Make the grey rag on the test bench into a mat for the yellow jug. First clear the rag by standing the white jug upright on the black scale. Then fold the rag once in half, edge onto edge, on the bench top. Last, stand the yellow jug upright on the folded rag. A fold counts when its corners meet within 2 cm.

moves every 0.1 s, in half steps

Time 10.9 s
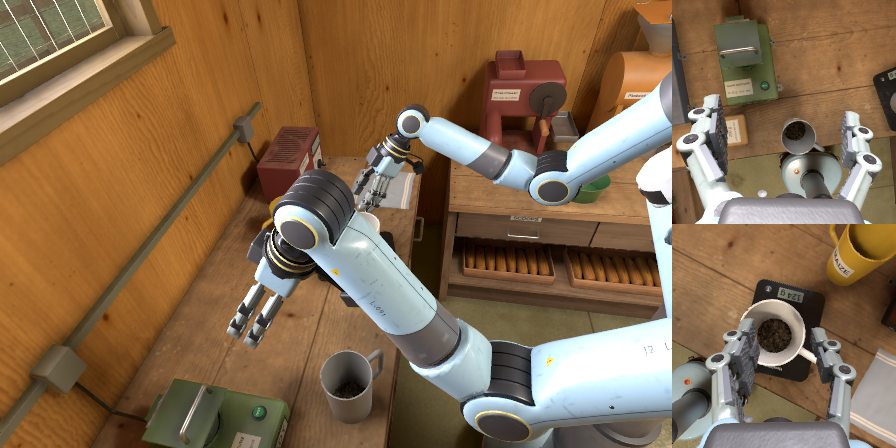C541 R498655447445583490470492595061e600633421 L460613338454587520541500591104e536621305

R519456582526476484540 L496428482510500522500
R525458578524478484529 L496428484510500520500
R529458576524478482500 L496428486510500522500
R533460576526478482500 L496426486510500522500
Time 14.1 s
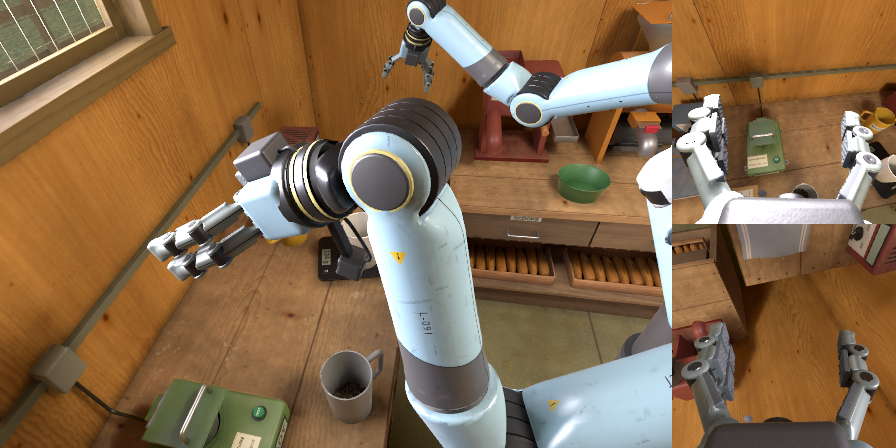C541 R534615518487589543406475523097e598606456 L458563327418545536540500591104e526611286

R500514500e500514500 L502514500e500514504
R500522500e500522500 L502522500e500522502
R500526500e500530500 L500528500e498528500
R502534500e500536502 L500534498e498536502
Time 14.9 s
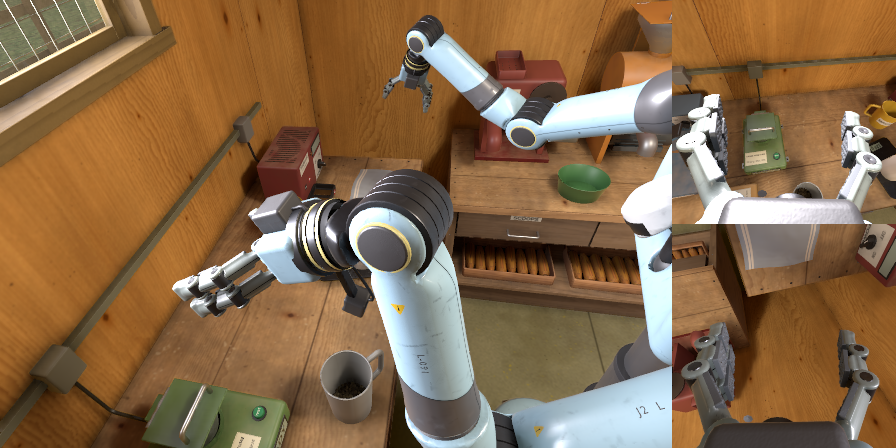C541 R534631518487589543406475523097e599620456 L458579327418545536540500591104e526625286

R500550498e502548500 L500550498e502548498
R502544498e500546500 L502544498e500544500
R502540498e500544502 L502542500e498542502
R502540500e500544502 L502542500e498542502
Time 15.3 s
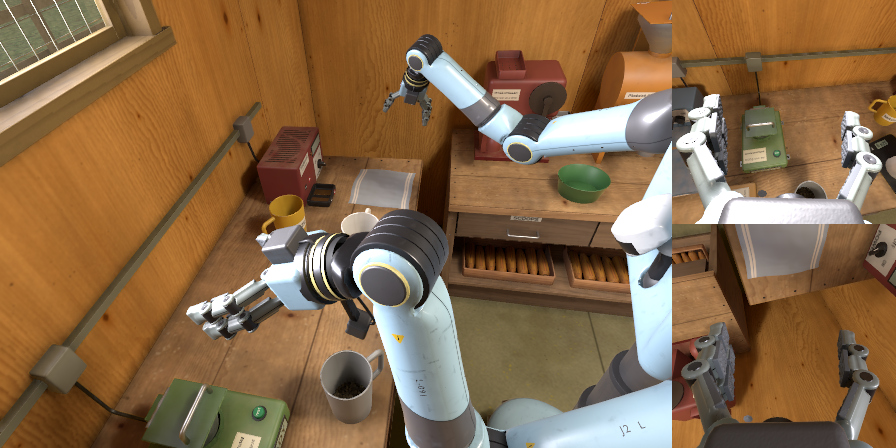C541 R534641517487589543406475523097e599631456 L458589327418545536540500591104e526635285

R500544500e500544502 L500544500e498544502
R500544500e500546502 L500544500e498544500
R500544500e500546502 L500544500e498544500
R502542500e500544502 L502542500e496542502
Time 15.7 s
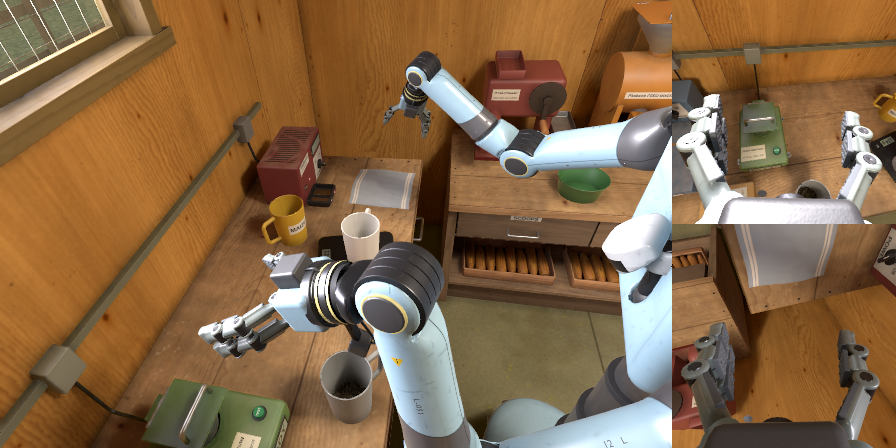C541 R534651518487589543406475523097e599640456 L458599327418545536540500591104e526645285

R502544500e500546502 L502542500e498542500
R500542500e500544502 L500542500e496542500
R500540500e498544502 L500540498e496540502
R500542500e498544502 L500542498e496542500
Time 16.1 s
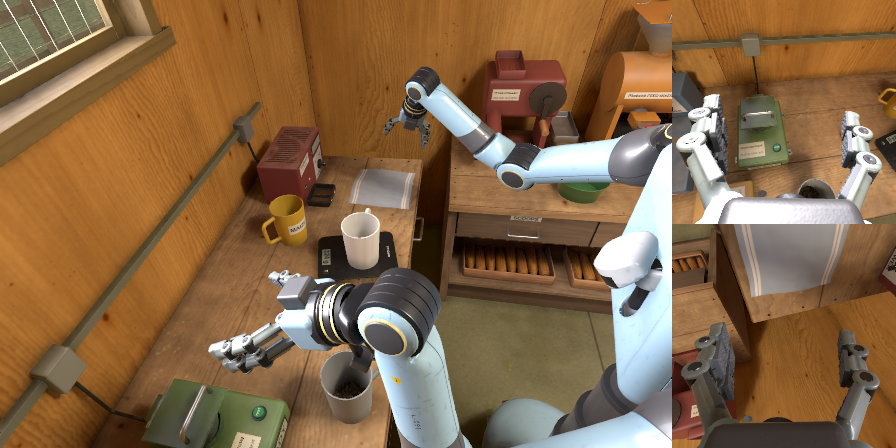C541 R534660518487589543406475523097e599650457 L458608327418545536540500592104e525654285

R500542498e500546502 L502542500e496542500
R502542498e500546502 L502544500e496544500
R502544500e500546502 L500544500e496544500
R500542500e498544502 L500542498e496542500
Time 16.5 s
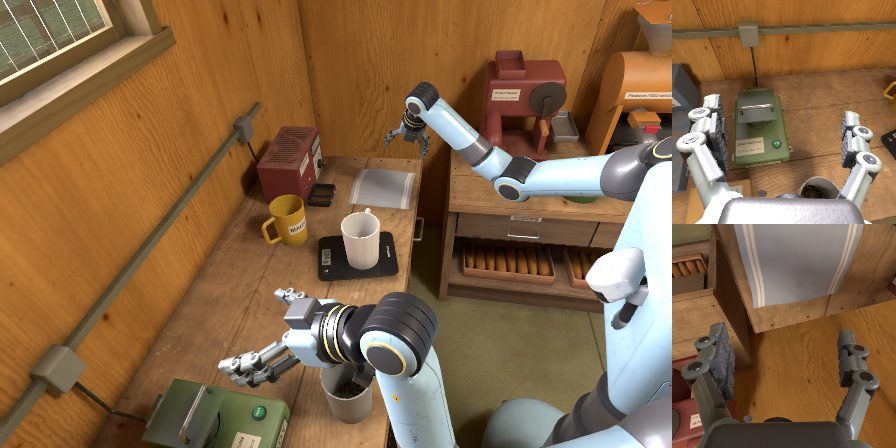C541 R534670518487589543406475523097e599660457 L458617327418545536540500591104e525664285

R500542500e498544502 L500542498e496542500
R500540500e498544504 L502540498500500498500e494540502
R502540500e498546504 L502540500e494540502
R502540500e498544504 L500540500500500500500e494542500
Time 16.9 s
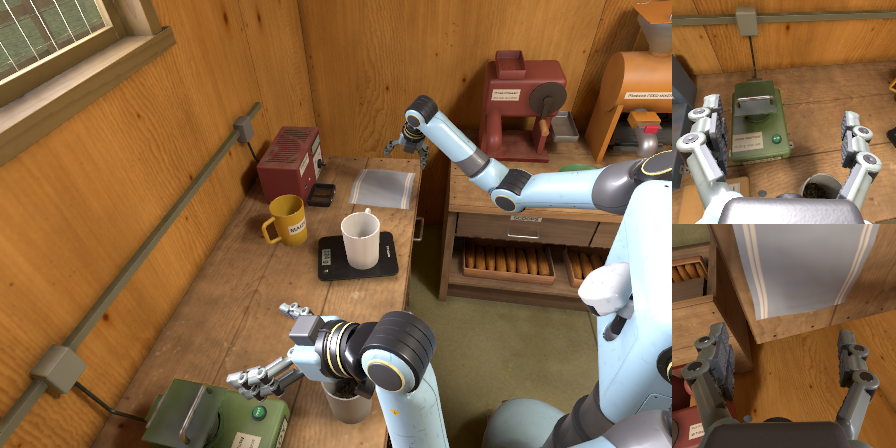C541 R534678518487589543406475523097e598670458 L458626327419546536540500591104e523673285

R500544498e500546502 L500544500e496546498
R500542498e498546502 L500542498e496544498
R502542500e498546504 L500542498e494542498
R502542502e500546504 L502542500e494544498
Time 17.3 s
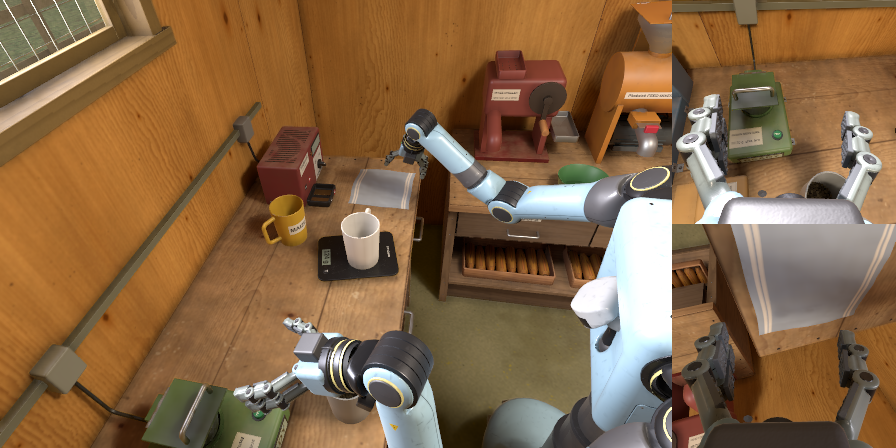C541 R534688518487589543406475523097e598680459 L458636327419546536540500592104e523682284

R500540500e498544504 L502540500e494542500
R500538500e498544504 L502538500e492540500
R502540500e498546506 L500540500e492542500
R502538500e498546506 L500538500e490542500
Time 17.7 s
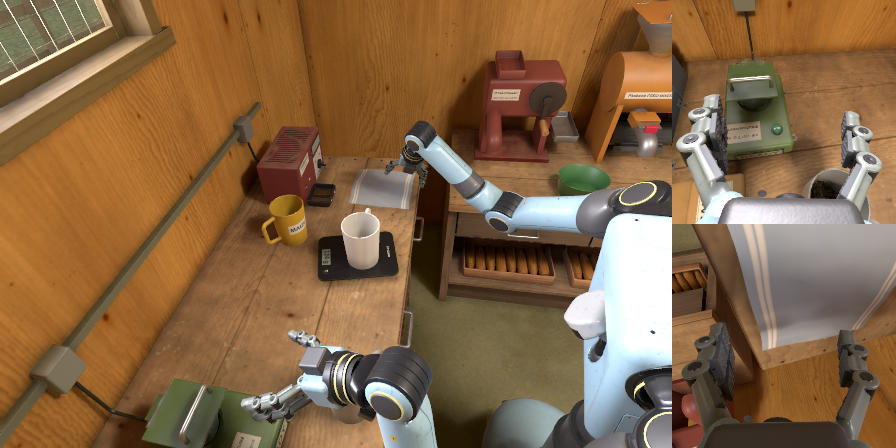C541 R534697518487589543406475523097e598690460 L458645327419546536540500591104e521691284

R500532498e496542506 L502532498e488536502
R500524498e496534506 L502524498e488528502
R500516500e498524504 L502516498e492520500
R502508500e500512502 L502508500e498512500
